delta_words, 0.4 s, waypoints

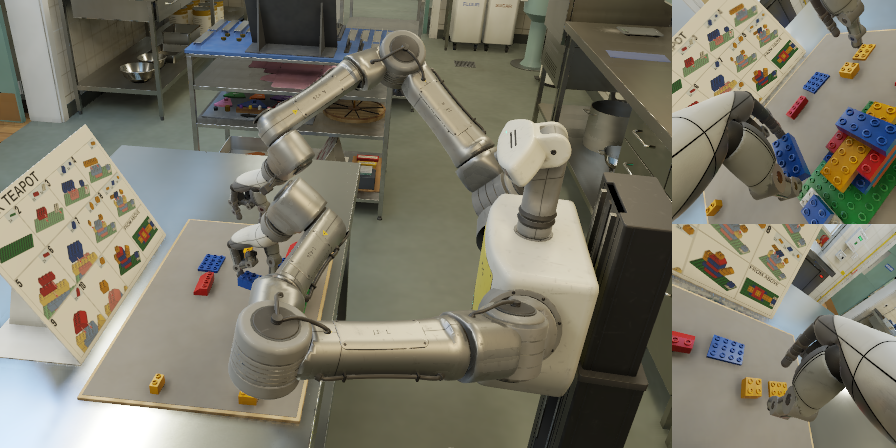R -177 742 1297, -2 99 12, -85 -8 51, 28, tips 13 19 134, 16 80 135, 6 46 80, -11 44 72. L -138 744 1067, 0 100 0, 89 0 -47, 39, tips 12 -13 134, 16 -87 136, 7 -48 68, -11 -46 60. Base. Camera 1702, 2 50 87, 100 -3 0

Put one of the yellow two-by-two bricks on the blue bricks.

R left 13 down 49 away 13 tipnear 6 ccw 24 tipright 2 close 3t500503500i500498500m500501500r500500499 L right 51 down 4 away 47 ccw 19 close 15t501482498i501518498m500500500r500500500 B500500500
